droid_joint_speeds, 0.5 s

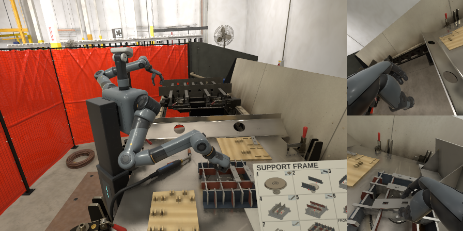R joints -44 11 54 135 48 -72 30, 192 -584 120, 28 21 -94, 49 -87 -5, 9, tips 16 29 123, 25 64 124, 6 45 63, -14 42 56. L joints 74 101 -45 126 103 -69 28, 513 240 425, 0 -1 -100, -92 39 0, 45, tips 17 -16 123, 26 -78 125, 6 -77 125, -15 -78 121. Torso joints 807. Base. Camera -540 -1021 714, 65 68 -34, 70 -71 -5

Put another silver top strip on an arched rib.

[-0.06, -0.08, 0.04, -0.05, 0.07, 0.08, -0.12, 1.00, 0.000, 0.000, 0.000, 0.000, 0.000, 0.000, 0.000, 0.000, 0.000, 0.000, 0.000, 0.000, 0.01, 0.01, 0.01, 0.01, 0.01, 0.00, 0.00, 0.53, 0.000, 0.000, 0.000, 0.000, 0.000, 0.000, 0.000, 0.000, 0.000, 0.000, 0.000, 0.000, -0.002, 0.000, 0.000, 0.000]
